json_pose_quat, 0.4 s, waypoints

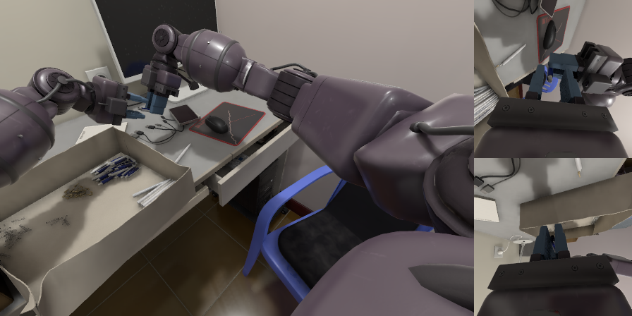R 840 -250 155, -8 53 -85, -99 -15 0, 10. L 836 -209 177, 11 -84 -53, 9 -52 85, 30. Camera 298 -57 443, 55 -51 -67, -68 -73 0
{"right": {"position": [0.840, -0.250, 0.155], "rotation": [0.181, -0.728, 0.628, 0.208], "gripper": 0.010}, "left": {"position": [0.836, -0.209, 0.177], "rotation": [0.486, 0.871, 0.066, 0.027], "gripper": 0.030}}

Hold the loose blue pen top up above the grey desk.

{"right": {"position": [0.842, -0.246, 0.161], "rotation": [0.177, -0.728, 0.629, 0.209], "gripper": 0.000}, "left": {"gripper": 0.021}}
